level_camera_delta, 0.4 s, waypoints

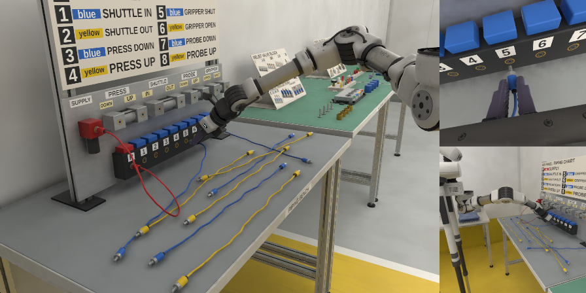R -88 403 1214, -60 71 38, 53 0 85, 14. Base. Camera 488, -1 33 94, 100 3 0

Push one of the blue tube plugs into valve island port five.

R497500502500500500486
